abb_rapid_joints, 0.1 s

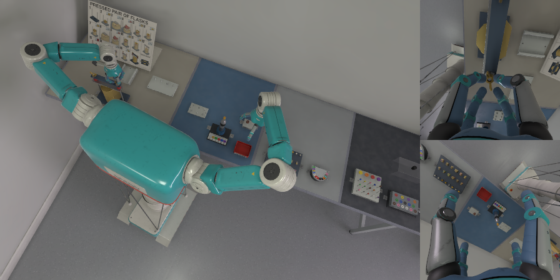R joints -16 134 31 112 -47 82 122, 337 -363 1282, 0 0 -100, 0 100 0, 126, tips 0 -73 123, 72 0 123, 0 72 123, -72 0 123. L joints 47 95 -52 132 -87 79 110, 313 383 1080, -2 -1 -100, 49 87 -1, 22, tips 0 18 123, 18 0 124, 0 -18 123, -17 0 123. Torso joints 582. Base. Camera -293 -350 2419, 38 10 -92, 47 -88 10
T_ROB_R: MoveAbsJ [-15.9,134.3,30.5,111.8,-46.8,81.8,122.3], vmax, fine, tool0;
T_ROB_R: g_MoveTo 126.1;
T_ROB_R: Set_thumb [0.0,-72.6,123.2];
T_ROB_R: Set_index [72.4,0.0,123.3];
T_ROB_R: Set_middle [0.0,72.4,123.3];
T_ROB_R: Set_ring [-72.4,0.0,123.3];
T_ROB_L: MoveAbsJ [46.8,95.2,-52.0,131.7,-87.4,79.1,110.1], vmax, fine, tool0;
T_ROB_L: g_MoveTo 21.8;
T_ROB_L: Set_thumb [0.0,17.6,123.1];
T_ROB_L: Set_index [17.6,0.0,123.5];
T_ROB_L: Set_middle [0.0,-17.6,123.2];
T_ROB_L: Set_ring [-17.4,0.0,122.6];
Set_torso [581.7];
Set_base [0.0,0.0,0.0];

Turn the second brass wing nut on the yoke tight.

T_ROB_R: MoveAbsJ [-15.9,134.3,30.5,111.9,-46.9,81.8,122.3], vmax, fine, tool0;
T_ROB_R: Set_index [72.3,0.0,123.3];
T_ROB_R: Set_ring [-72.3,0.0,123.3];
T_ROB_L: MoveAbsJ [47.7,94.6,-55.2,131.8,-89.2,77.5,105.8], vmax, fine, tool0;
T_ROB_L: g_MoveTo 22.2;
T_ROB_L: Set_thumb [0.0,17.8,123.6];
T_ROB_L: Set_index [17.3,0.0,122.9];
T_ROB_L: Set_middle [0.0,-18.0,123.2];
T_ROB_L: Set_ring [-17.0,0.0,122.4];
